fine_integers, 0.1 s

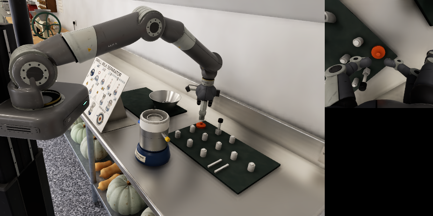R 628 445 73, -1 1 -100, 14 99 1, 31, tips 0 -31 157, 30 125 157, 0 23 160, -30 125 157. Base. Camera 489 -637 620, -6 90 -44, 99 9 6
62775,44521,7258,-2173,-31267,-137,3073,0,-3083,15702,3034,12470,15689,0,2320,16011,-3034,12487,15656,0,0,0

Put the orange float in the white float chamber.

62789,44594,6302,-2155,-31318,-230,2629,0,-2746,15788,3034,12453,15726,0,2253,15964,-3034,12493,15648,-10,0,-4
